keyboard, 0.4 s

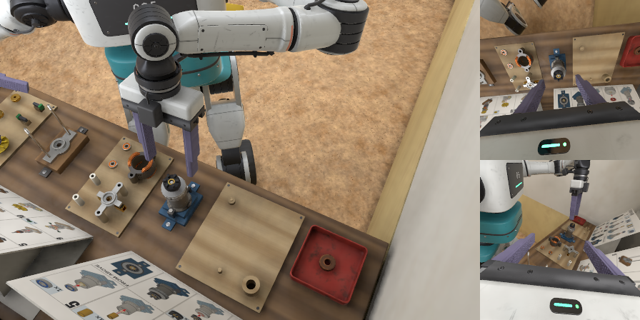R -476 564 475, 93 36 -7, -3 -11 -99, 128. L -163 614 383, -8 98 -20, 91 -1 -42, 80. Camera 788, -5 85 53, 100 6 0

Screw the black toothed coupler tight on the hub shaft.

L> d25 r21 w31 k10 q19 j12
